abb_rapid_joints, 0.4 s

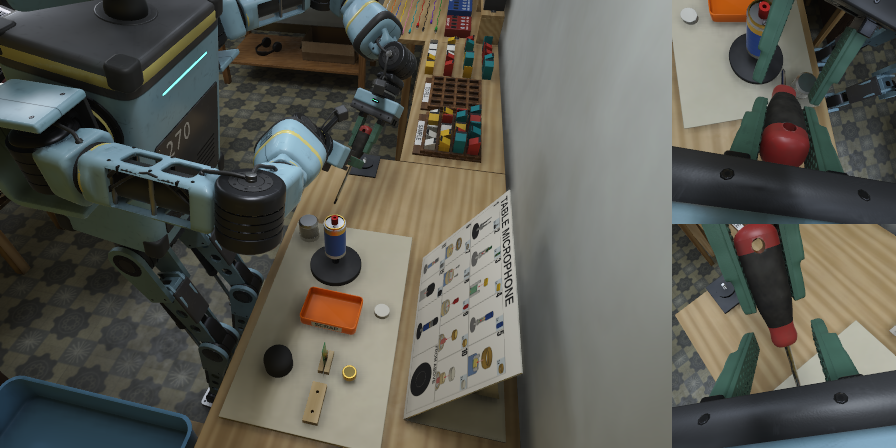R joints 99 10 -105 111 -141 46 -117, 395 147 246, 37 64 -68, 87 -48 3, 50. L joints 113 51 -116 99 -43 64 -80, 413 185 263, -28 -57 -77, -93 35 8, 31. Torso joints 502. Base. Camera 582 -687 889, -18 68 -71, 97 24 -2
T_ROB_R: MoveAbsJ [99.4,10.3,-105.4,111.1,-141.1,46.2,-117.2], vmax, fine, tool0;
T_ROB_R: g_MoveTo 50.3;
T_ROB_L: MoveAbsJ [112.7,50.8,-116.1,99.1,-43.1,63.7,-79.8], vmax, fine, tool0;
T_ROB_L: g_MoveTo 31.4;
Set_torso [502.0];
Set_base [0.0,0.0,0.0];

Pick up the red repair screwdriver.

T_ROB_R: MoveAbsJ [109.5,18.4,-104.5,123.5,-121.8,56.1,-116.8], vmax, fine, tool0;
T_ROB_L: MoveAbsJ [112.6,50.9,-116.1,99.0,-43.0,63.8,-79.9], vmax, fine, tool0;
T_ROB_L: g_MoveTo 0.0;
Set_base [-0.2,0.2,0.0];
